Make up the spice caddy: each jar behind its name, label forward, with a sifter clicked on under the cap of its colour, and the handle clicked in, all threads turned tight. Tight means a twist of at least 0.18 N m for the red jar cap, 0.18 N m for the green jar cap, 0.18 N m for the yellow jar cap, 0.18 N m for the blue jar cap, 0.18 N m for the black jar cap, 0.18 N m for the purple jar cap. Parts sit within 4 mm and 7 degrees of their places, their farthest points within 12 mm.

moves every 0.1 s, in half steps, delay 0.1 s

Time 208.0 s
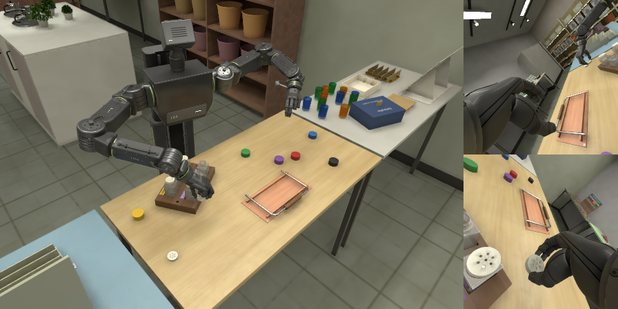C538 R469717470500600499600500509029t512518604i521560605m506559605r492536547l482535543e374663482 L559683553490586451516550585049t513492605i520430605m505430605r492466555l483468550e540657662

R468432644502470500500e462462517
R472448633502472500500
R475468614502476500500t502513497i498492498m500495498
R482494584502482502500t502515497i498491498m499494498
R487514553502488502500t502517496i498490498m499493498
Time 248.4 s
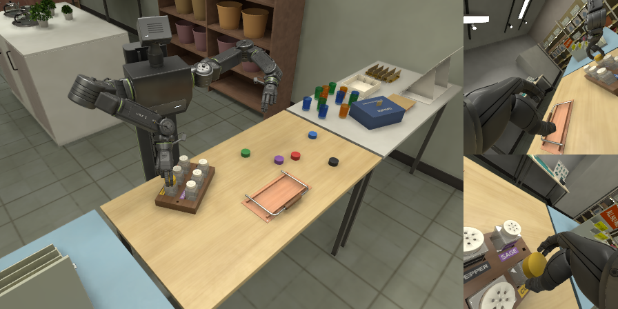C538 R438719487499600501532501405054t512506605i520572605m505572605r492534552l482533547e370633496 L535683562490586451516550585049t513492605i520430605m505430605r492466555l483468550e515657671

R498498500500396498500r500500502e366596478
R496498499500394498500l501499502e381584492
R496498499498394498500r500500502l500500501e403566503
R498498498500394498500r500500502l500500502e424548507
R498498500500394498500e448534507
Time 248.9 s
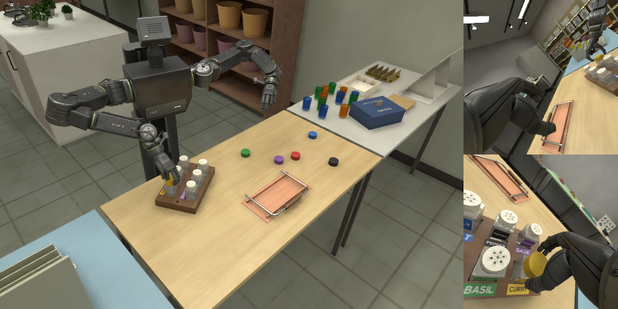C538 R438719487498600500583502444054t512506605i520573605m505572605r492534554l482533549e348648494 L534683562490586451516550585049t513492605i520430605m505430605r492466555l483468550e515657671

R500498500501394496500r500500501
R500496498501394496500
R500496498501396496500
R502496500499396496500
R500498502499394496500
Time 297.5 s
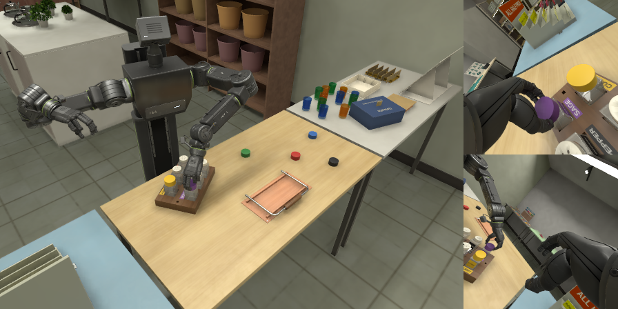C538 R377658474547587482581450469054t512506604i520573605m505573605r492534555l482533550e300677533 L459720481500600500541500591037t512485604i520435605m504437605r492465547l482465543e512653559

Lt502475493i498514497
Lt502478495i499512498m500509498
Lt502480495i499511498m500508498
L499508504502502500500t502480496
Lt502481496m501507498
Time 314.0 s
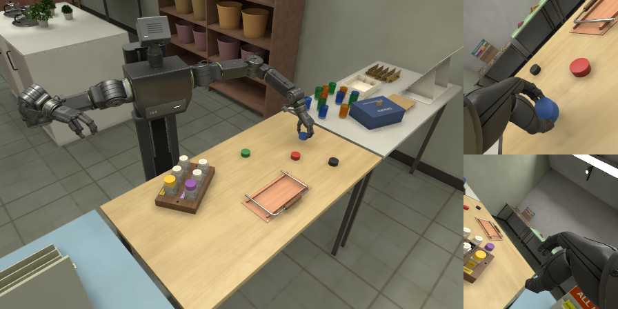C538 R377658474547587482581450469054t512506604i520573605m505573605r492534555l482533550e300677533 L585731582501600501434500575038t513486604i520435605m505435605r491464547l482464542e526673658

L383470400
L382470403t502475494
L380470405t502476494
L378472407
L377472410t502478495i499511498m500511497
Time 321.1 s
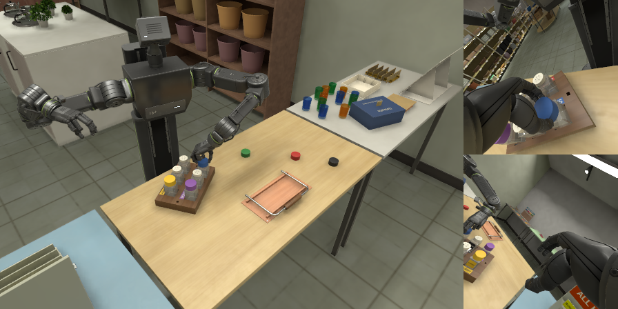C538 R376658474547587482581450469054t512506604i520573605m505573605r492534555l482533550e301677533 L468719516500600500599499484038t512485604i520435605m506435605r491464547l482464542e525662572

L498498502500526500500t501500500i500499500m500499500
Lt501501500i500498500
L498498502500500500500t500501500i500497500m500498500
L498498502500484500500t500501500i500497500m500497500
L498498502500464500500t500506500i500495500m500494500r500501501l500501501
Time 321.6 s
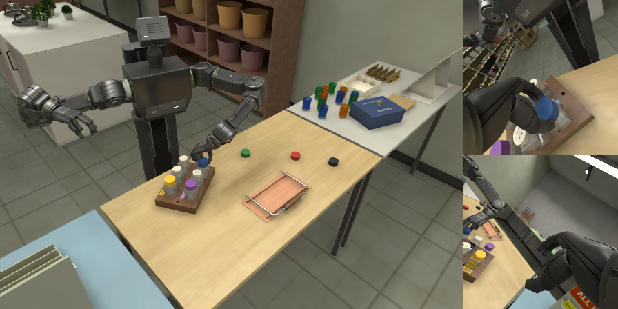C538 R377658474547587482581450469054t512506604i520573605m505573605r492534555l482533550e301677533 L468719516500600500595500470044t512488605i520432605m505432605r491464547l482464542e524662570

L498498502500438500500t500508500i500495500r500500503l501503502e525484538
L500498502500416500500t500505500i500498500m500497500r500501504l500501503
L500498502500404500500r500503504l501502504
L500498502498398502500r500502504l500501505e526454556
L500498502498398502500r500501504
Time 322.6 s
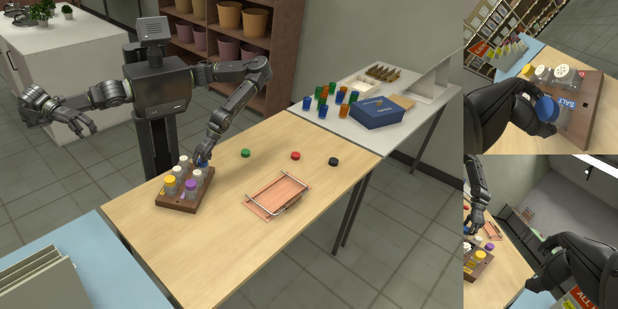C538 R376658474547587482581450469054t512506604i520573605m505573605r492534555l482533550e301677533 L468719516502600501565498576054t512494605i520428605m505428605r492466555l482468550e528643584

L500496500496396503500
L501496496496394503500
L501494496494394501500
L502494498496394501500e465504441
L500496500498396500500e443476429
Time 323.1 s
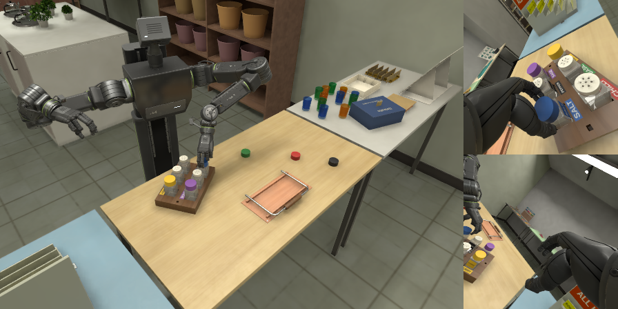C538 R377658474547587482581450469054t512506604i520573605m505573605r492534555l482533550e301677533 L468719516500600501500499600054t512494605i520428605m505428605r492466555l482468550e526647578

L500498502498396498500t500499500i500502500m500502500e417442421
L502498502498408498500t500494500i500505500m500507500e411430430
L503498504498422498500t500489500m500505500
L503498504500446498500i500505500m500505500
Lt500501500i500505500m500505500
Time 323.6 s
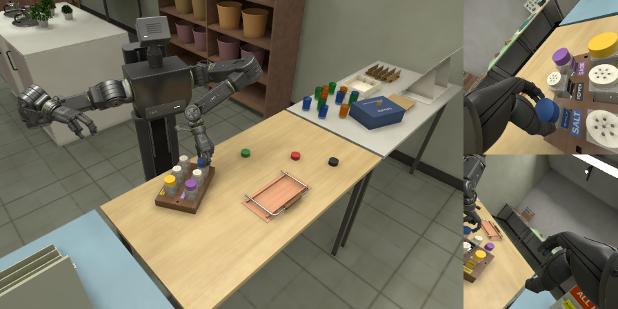C538 R376658474547587482581450469054t512506604i520573605m505573605r492534555l482533550e301677533 L468719516500600500440500580042t512488605i520432605m505433605r492466555l482468550e512638566

Lt501498500i500502500m500502500
Lt502479495i499509498m500509497r500500498l500499499
L500498502500514500500t504462487i498516497m499515495l500500498e501494506
L500498502500532500500t505458482i498520495m499519493r500500497
L500498502500558500500t504463486i498519496m499517494l501500498
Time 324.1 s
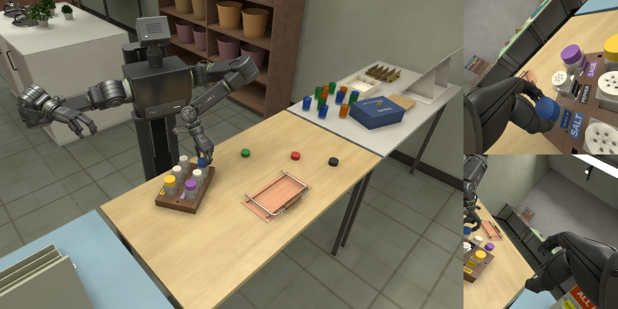C538 R377658474547587482581450469054t512506604i520573605m505573605r492534555l482533550e301677533 L468719516500600500436500577037t512484604i520434605m505436605r492466554l482467549e511637566

L502500502500578500500t504466487i498521495m500518494r500500498l501500498e547500551
L500500502500594500500t502471490i499517496m500515495r500500498
L500500502500602500500t501477494i499514498m501512497r500500498l500500498e547502561
L500500502500604500500t500484496i499510498m501508498r500500498e547508561
L500500502498604502500t500488498i499507499m500506499r500500498l500500498e546520557
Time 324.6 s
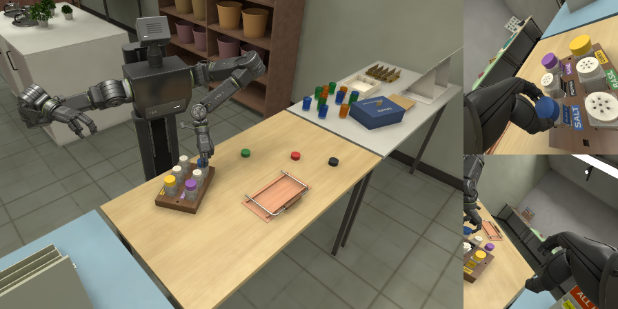C538 R377658474547587482581450469054t512506604i520573605m505573605r492534555l482533550e301677533 L468719516501600501487499599037t513485604i520434605m505436605r492466551l483467546e521637577

L501500504498604502500t500491499i499506500m500504500r500500498e543528549
L501500504498604502500r500499498l500499499e537540536
L500498502498604500500t501485497i499508499m500506498l500499499e533548525
L500500502498604502500t501479495i499513498m500511497
L500500502498604502500t501476494i499514498m500512497r500499499l500499499
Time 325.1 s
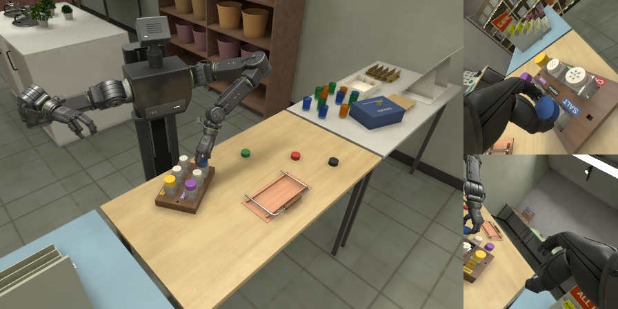C538 R376658474547587482581450469054t512506604i520573605m505573605r492534555l482533550e301677533 L468719516501600501556499583038t513485605i520434605m505435605r492466548l482466544e528645584

L498500502498606502500t501474493i499515497m500513497
L497498505500606502500t501475493i499514497m500512497
L497498507500606502500t501477494m500511497r499499499l500499500
L497498507500606502500t502478494i499512498m500510497e479556449
L499498506500606502500t502480495i499511498e467532439
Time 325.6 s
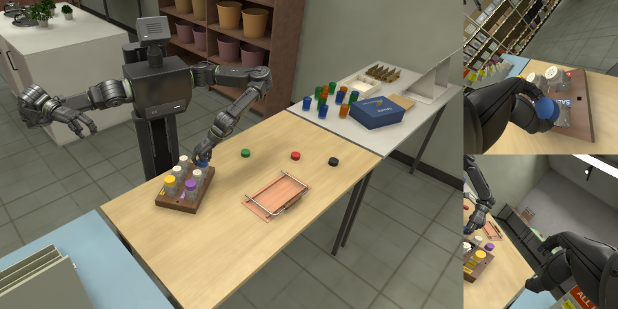C538 R377658474547587482581450469054t512506604i520573605m505573605r492534555l482533550e301677533 L468719515501600500597499526037t512485605i520435605m505436605r492465547l482465543e529660579

L499498504500594502500t502481496m500509498
L499498504500578502500t501481496i499510498m500508498e465508447
L501500504500552500500t501482496
L501500504500530500500i499509499
Lt501481496i499510499
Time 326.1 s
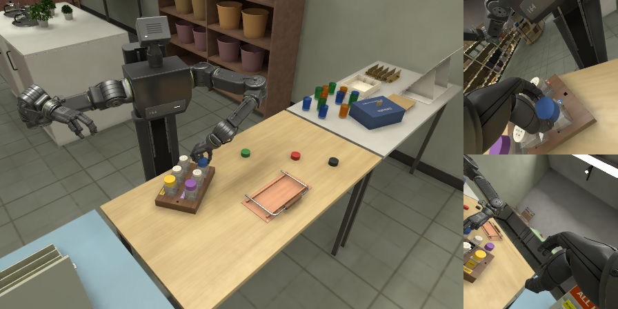C538 R377658474547587482581450469054t512506604i520573605m505573605r492534555l482533550e301677533 L468719516500600500596500471037t512486604i520435605m505436605r491464547l482465543e523662570

Lt502478495i499511498m500509498
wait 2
Lt501487498i499507499m500506499
Lt500498500i500501500m500501500
Lt500501500i500499500m500499500
Lt500501500i500498500m500498500
Lt500501500i500498500m500498500
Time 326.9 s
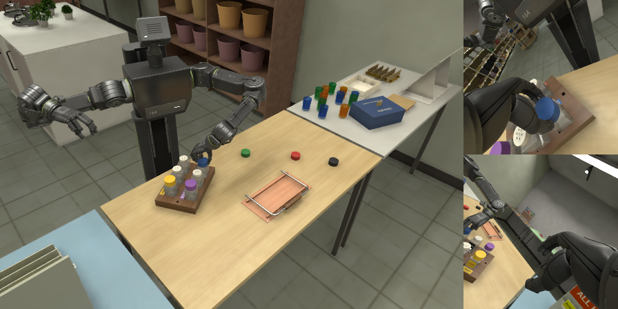C538 R377658474547587482581450469054t512506604i520573605m505573605r492534555l482533550e301677533 L468719516500600500595500468041t512488605i520433605m505435605r491464547l482465543e523663570

Lt500502500i500497500m500497500
Lt500507500i500494500m500493500r500500501l500501502
Lt501506500i500496500m500494500r500501503
Lt501504500r500502506l501502504
Lr500500504l500500503
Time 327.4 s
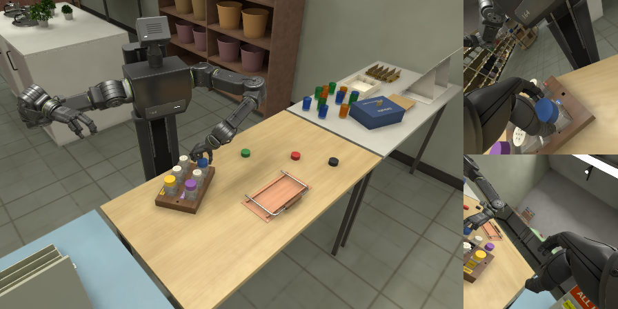C538 R377658474547587482581450469054t512506604i520573605m505573605r492534555l482533550e301677533 L468719516500600500595500468053t512494605i520428605m505428605r491466550l482466545e523663570

Lr500500502l500500503
Lr500500502
L500498502500494500500
L500498502500476500500l501500501
L500498502500454500500r500500502
L502498502500430500500e528484542
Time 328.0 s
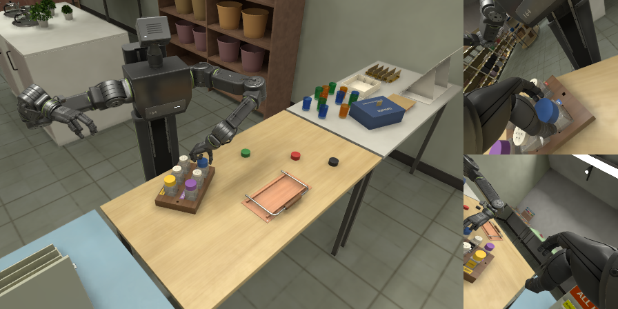C538 R376658474547587482581450469054t512506604i520573605m505573605r492534555l482533550e301677533 L468719516500600500598500478054t513494605i520428605m505428605r491466554l482466549e524662572

L503498504500414500500l500501501
L502498502498402500500e528460554
L500498502498398500500
L500498502498396502500e509428543
L500498502498398502500
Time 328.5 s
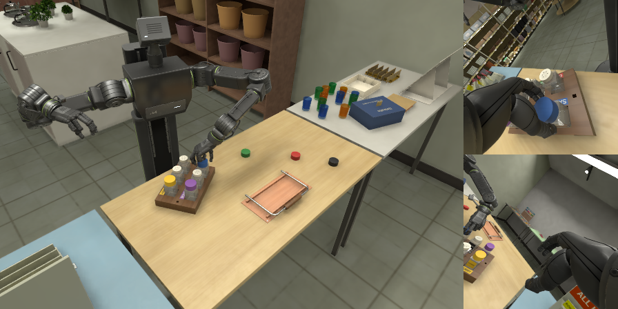C538 R377658474547587482581450469054t512506604i520573605m505573605r492534555l482533550e301677533 L468719515502600500591499542054t513494605i520428605m505428605r491466555l482467550e529654582

L501498504498400502500e482414515
L499496504498404502500e487448508
L499496504498402502500
L500496502498400502500
L502496498496396503500
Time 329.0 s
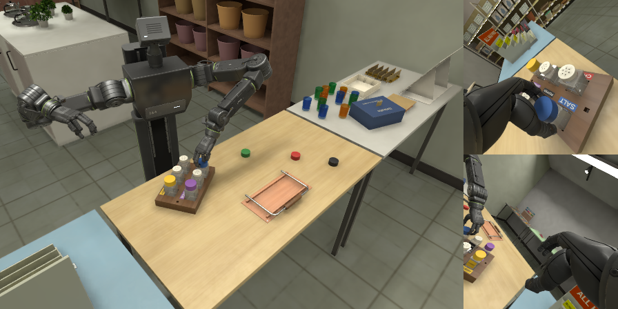C538 R376658474547587482581450469054t512506604i520573605m505573605r492534555l482533550e301677533 L468720516501600502545498589054t513494605i520428605m505428605r491466555l482467550e528644584

L502496498494394501500
L500496498494394501500e477518449
L500496500496394501500e459496436
L500496500498394500500e436464426
L500498502498398500500t500497500i500503500m500503500e414434424
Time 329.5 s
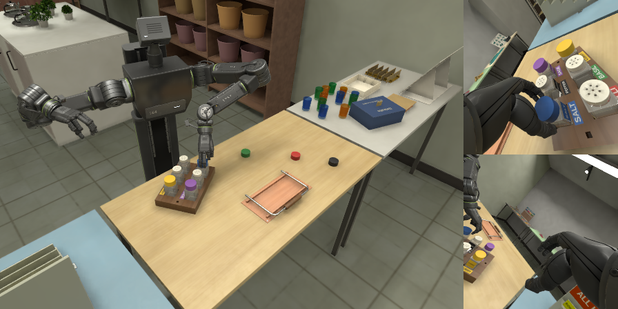C538 R377658474547587482581450469054t512506604i520573605m505573605r492534555l482533550e301677533 L468719516500600501481499598054t513494605i520428605m505428605r491466555l482467550e523646574

L502498502500412498500t500492500i500505500m500509500e411432432
L502498502500428498500t500490500i500505500m500505500
L505498503500454498500t500496500i500505500m501505500
L503498504500476498500t500502500i500505500m501504500
Lt501492499m500505499
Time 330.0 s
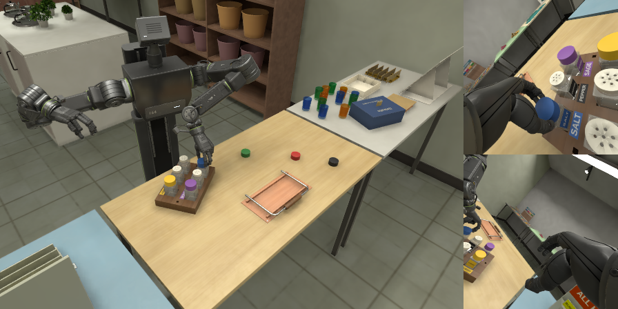C538 R376658474547587482581450469054t512506604i520573605m505573605r492534555l482533550e301677533 L468719516500600500435500576042t513488605i520434605m505434605r491466555l482467550e511638565

L501498504500502500500t502473493i499511498m499511496r500500498l501500498
L500500502500518500500t504458484i498518495m499517493
L500500502500540500500t505459483i498520495m499519493r500500498
L500500502500564500500t504461484i497522494m500520493r500500498l501500498e535496541
L502498502500584500500t503466488i497520495m500518494r500500498
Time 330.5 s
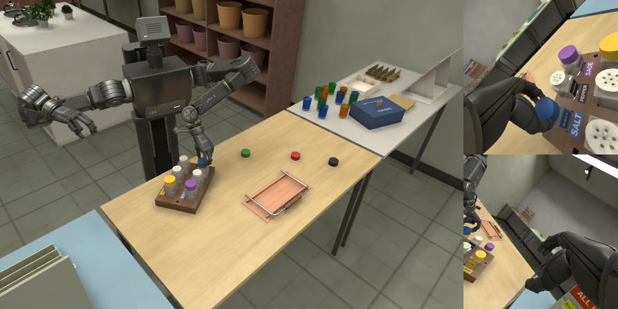C538 R376658474547587482581450469054t512506604i520573605m505573605r492534555l482533550e301677533 L468719516500600500443500582036t513484604i521435605m504436605r491466553l482467548e514638568

L500498502500596500500t502472492i498516497m501515496r500500498l500500498
L500498502500602500500t501479495i499512498m501511498r500500498l500500498e547498563
L500500502500604500500t500485497i499509499m501508499r500500498e549512561
L501500504500606500500t500488498i499507499m501506499r500500498l500499498e544520553
L499500504500604502500t499491499i499505500m501505499r500499498e540532544
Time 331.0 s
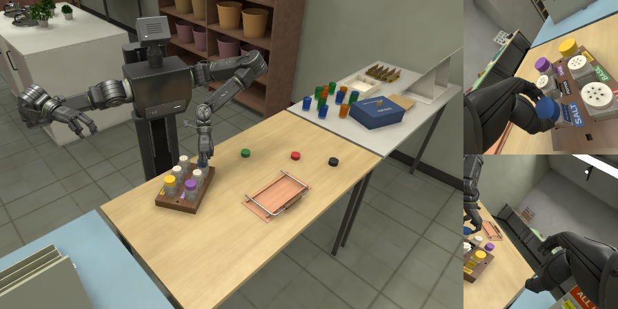C538 R377658474547587482581450469054t512506604i520573605m505573605r492534555l482533550e301677533 L468719515501600501506499600038t513486605i520435605m505436605r492466550l482467545e523638579

L501500504498604502500t499492499m501504499e537538536
L500500502498604502500t500488498i499508499m500507498l500499499e530554519
L500500502498604502500t501481496i499512498m500511497r500499499
L498500502499604504500t501476494i498514497m500513496
L499500504501604504500t502474493i498514497m500513496
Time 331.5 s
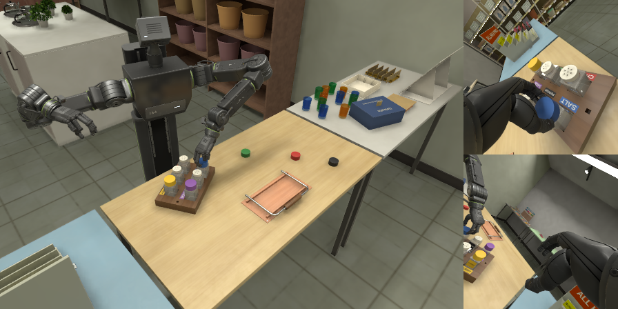C538 R376658474547587482581450469054t512506604i520573605m505573605r492534555l482533550e301677533 L468719515502600500570498571038t513486605i521435605m505436605r492465548l482465543e529649584

L499498504501606504500r500499499
L499498506501606504500t501475493m500512497e486562456
L497498507501606504500t501476494
L497498505500602502500e465528437
L499500504500590502500t501479495i499512498m501511498
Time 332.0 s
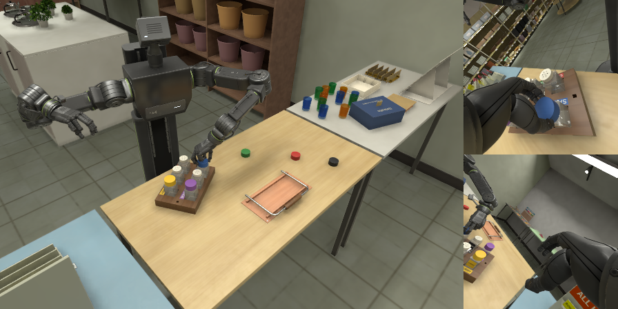C538 R377658474547587482581450469054t512506604i520573605m505573605r492534555l482533550e301677533 L468719516500600500600500507037t513486605i520435605m504436605r492464547l482465543e527662576

L499500504500572500500t501480495i499511498m501510498e467506453
L501500504500546500500t500482496i499510498m501509498
Lt500484497i498508499m501508498
Lm501507498
hold
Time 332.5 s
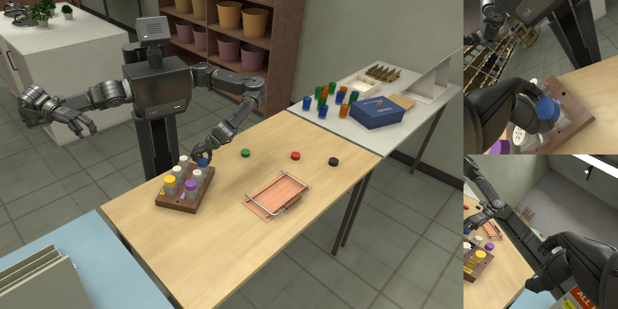C538 R376658474547587482581450469054t512506604i520573605m505573605r492534555l482533550e301677533 L468719516500600500595500469038t513486605i520435605m505437605r492464547l482465543e523663570

Lt501482496i499510498m500508498
Lt501480496m500509498
Lt500490499i499505499m500505499
Lt500501500i499500500m501500500
Lt500501500i500499500m500499500
Lt500501500i500498500m500498500
Lt500502500i500497500m500498500
Lt500503500i500496500m500496500
Lt500506500i500494500m500492500r500500502l500501503
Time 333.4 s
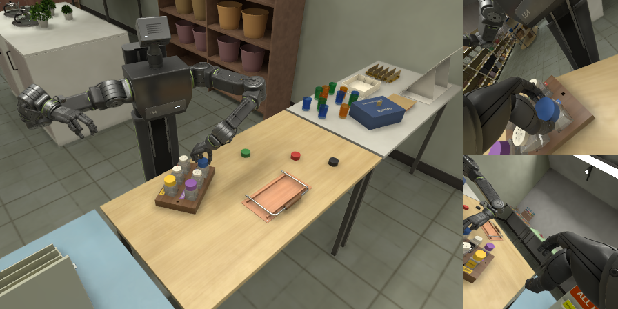C538 R377658474547587482581450469054t512506604i520573605m505573605r492534555l482533550e301677533 L468719516500600500595500468045t512490605i520431605m505433605r492464547l482465543e523663570

Li500496500m500494500r500501503
Lt500503500r500503504l501502503
Lr500502505l501501504
Lr500500503
Lr500499503
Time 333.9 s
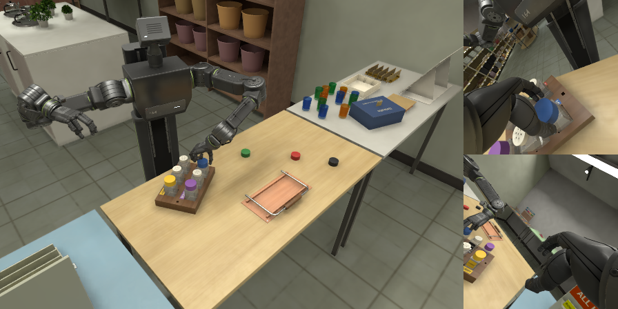C538 R377658474547587482581450469054t512506604i520573605m505573605r492534555l482533550e301677533 L468719516500600500595500468054t512494605i520428605m505427605r492466553l482467548e523663570

L500498502500488500500r500500502l500500501
L500498502500470500500t500499500l500500501
L500498502498444500500
L500498502498420500500e534480553
L500498502498402500500
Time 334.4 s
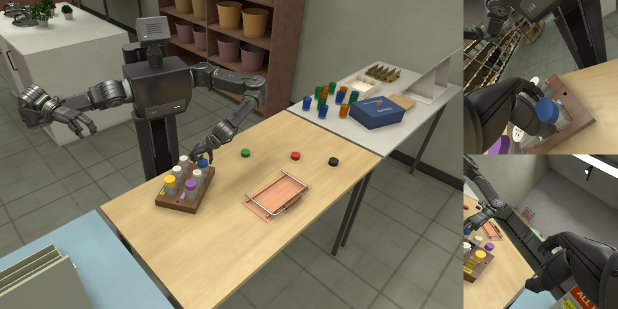C538 R377658474547587482581450469054t512506604i520573605m505573605r492534555l482533550e301677533 L468719516501600500600499493054t512494605i520428605m505427605r492466555l482467550e526661574

L500498502498394502500e526450556
L500498502498390502500
L500498502498388502500
L501498504498390502500e490416522
L501496504498396502500e490444514
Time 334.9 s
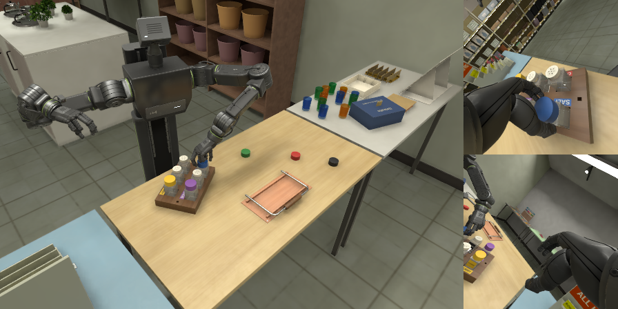C538 R377658474547587482581450469054t512506604i520573605m505573605r492534555l482533550e301677533 L468720515502600500582498557054t512494605i520428605m505427605r492466555l482467550e529648583

L499496504499398504500
L498496502498394502500
L500496500496390503500
L501494496494386501500
L501494496494394501500t500496500i500505500m500505500e477516449
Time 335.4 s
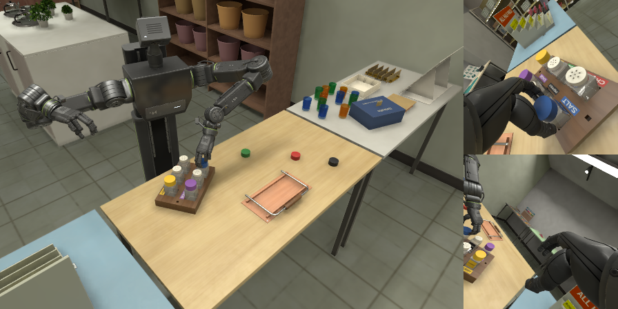C538 R377658474547587482581450469054t512506604i520573605m505573605r492534555l482533550e301677533 L468720516501600502524498597054t512494605i520428605m505427605r492466555l482467550e528648582

L502494498496408501500t500490500i500510500m500511500
L502496500496432501500i499505500m500504500
L500498502498458498500t500500499i500501500
Lt501493499i499505499m500504499
Lt503476495i499514498m500514497r500500498l500500498
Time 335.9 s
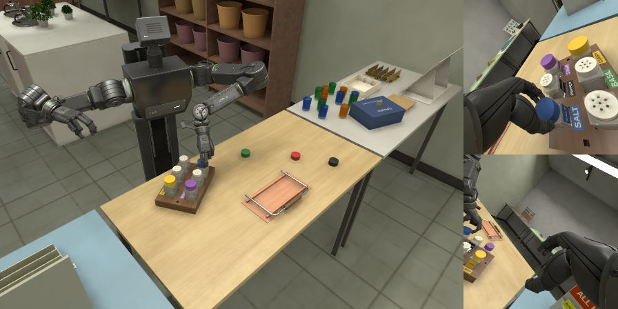C538 R376658474547587482581450469054t512506604i520573605m505573605r492534555l482533550e301677533 L468719515500600500472500596043t512488604i520433605m505433605r492466555l482467550e524649574

L500500502500506500500t504461486i498521495m500520493
L500500502500524500500t504461485i498521495r500500497l501500498
L500500502500548500500t503469490i498516496m500513495l501499498e520496533
L501502504500572500500t503476494i498513498m500510497r500500498
L501506504500588500500t502481496i498510498m500508498r500500498l500500498
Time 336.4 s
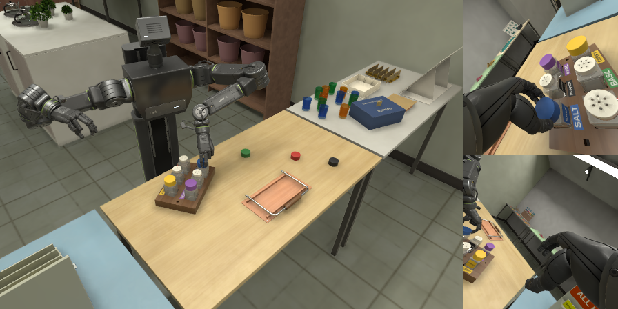C538 R377658474547587482581450469054t512506604i520573605m505573605r492534555l482533550e301677533 L468719515501600500486500599037t512485604i521435605m505436605r492466552l483467547e526648578

L501508504500598502500t502483496i498509498m500508498r500500498l500500498e520486543
L501510504502602502500t501486497i499509499m500507499r500500498e507472527
L501510504500604502500i499510499r500500498l500500498e503486516
L500510502498598502500t502481496i499513498m501510498l500499498e507512507
L500510502498584502500t503473492i498517497m501514496r499499499
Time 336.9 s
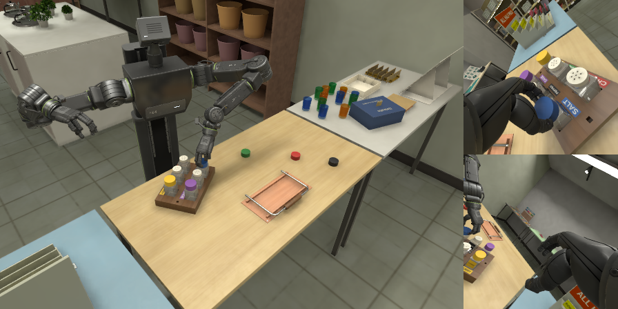C538 R376658474547587482581450469054t512506604i520573605m505573605r492534555l482533550e301677533 L468720516501600501551499586038t512485604i520434605m504435604r492466549l482467544e528645584

L500510502498562502500t503470491i498518497m501515496r499499499
L501508504500538502500t501470491l500499499
L499508504t499470491m501513497r500499499
Lt498471491i499516496m501512497
Lt497474492i499515497m501511497r500499499
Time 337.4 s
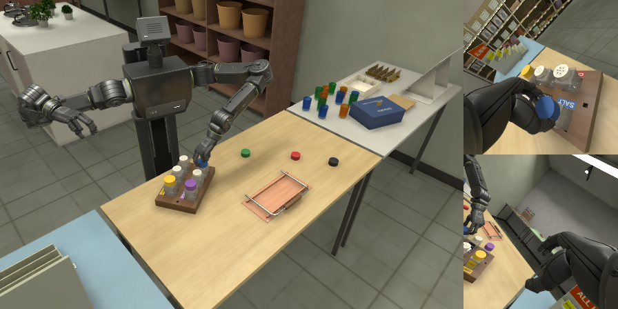C538 R377658474547587482581450469054t512506604i520573605m505573605r492534555l482533550e301677533 L468720515500600499576501564037t515486604i520435605m504437604r491465547l482465543e530650584

Lt496477494i499513498m501509498
Lt495479495i499512498m501508498
Lt495480495i499511498r500499500
L499510506500506500500t495481496m501507499
L499510504502526500500
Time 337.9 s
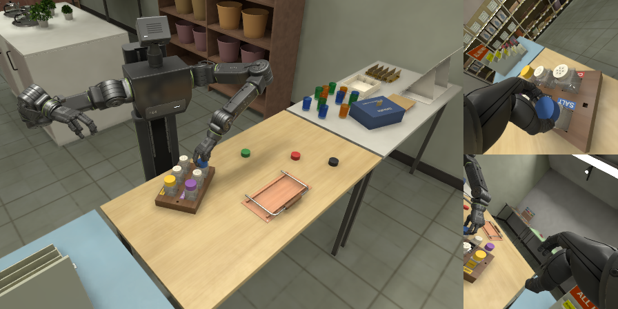C538 R377658474547587482581450469054t512506604i520573605m505573605r492534555l482533550e301677533 L468720515500600499577501564037t514486604i520435605m504437604r492464547l482465542e530651584

L501510504502552500500t496477494i499512498m501509498
L501510504502574500500t496474494i499513498m501510498
L501510504500584500500t496473493m501511497e493556469
L499508504500566502500t496472492i499514497m501512497e488544468
Lt493473492i500515497e493524481
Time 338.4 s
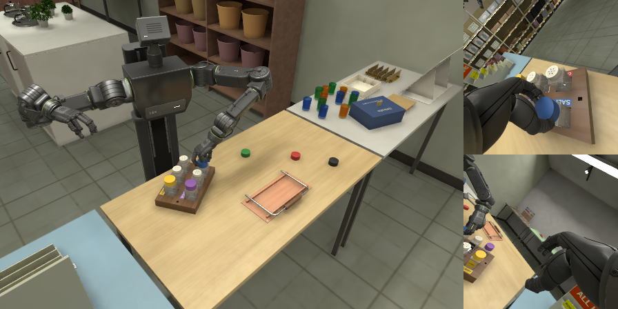C538 R376658474547587482581450469054t512506604i520573605m505573605r492534555l482533550e301677533 L468720515500600499595500532037t517486604i519435605m504437604r492464547l482465542e530659580

L497508507502520502500t490473492m502510498
Lt489473492
Lt488473492i500514498m502508498
Lt486475493
Lt486476493i501513498m502507498
Lt486478494i501512498m502506499
L499508508t494488498i501507499m501503499
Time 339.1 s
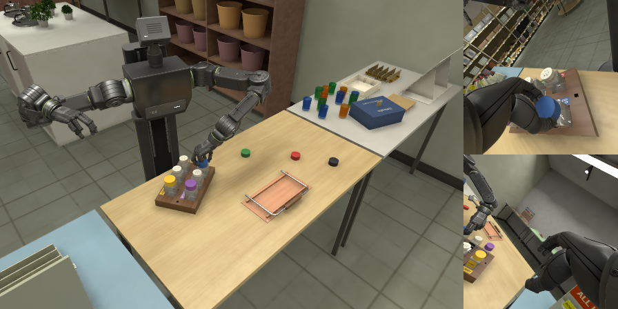C538 R377658474547587482581450469054t512506604i520573605m505573605r492534555l482533550e301677533 L468720515499600499598501522037t518486604i519435605m504438604r492464547l482465542e529660579

L499504508t499499500i500501500m500501500
L500500510t500501500i500499500m500499500
L500496510t500501500i500498500m500498500
L500494510t499501500i500498500m500498500
Lt499502500i500497500m500497500
Lt497507500i500493500m501491500r500500501l500501501
